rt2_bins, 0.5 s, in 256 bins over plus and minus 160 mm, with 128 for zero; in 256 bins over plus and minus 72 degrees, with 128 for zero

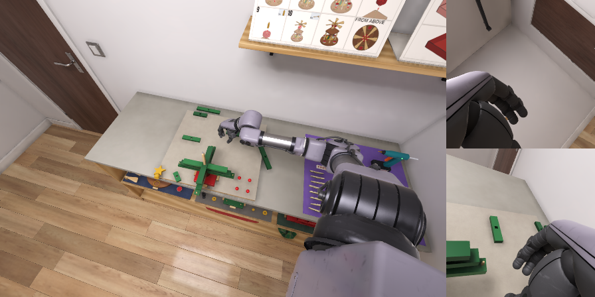R 443 -518 171, 6 14 -99, 93 -36 1, 32, tips 15 23 124, 23 70 125, 5 71 125, -11 40 66, -27 38 59. L 478 295 345, 69 8 -72, -73 12 -67, 42, tips 15 -18 124, 23 -76 125, 5 -75 125, -13 -76 122, -34 -76 109. Base. Head -60 58. Camera 194 -60 894, 27 -46 -84, -87 -50 0

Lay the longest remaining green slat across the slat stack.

0 116 81 101 128 128 93 168 128 128 128 128 128 128 128 128 128 128 128 128 128 128 128 128 128 128 128 128 128 143 128 128 128 128 128 128 128 128 128 128 128 128 128 128 128 128 128 128 128 128
